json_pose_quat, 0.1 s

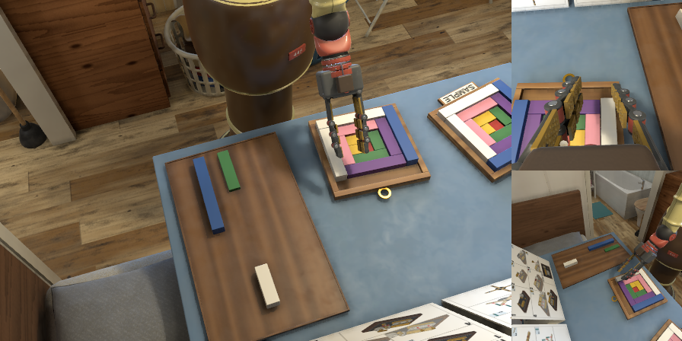R 547 -141 121, 62 -29 -72, -43 -90 0, 44. Camera 966 -683 1046, -46 30 -84, 62 78 -6
{"arm": {"position": [0.547, -0.141, 0.121], "rotation": [0.080, 0.906, -0.203, 0.363], "gripper": 0.044}}

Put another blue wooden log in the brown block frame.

{"arm": {"position": [0.522, -0.210, 0.120], "rotation": [0.078, 0.913, -0.199, 0.348]}}
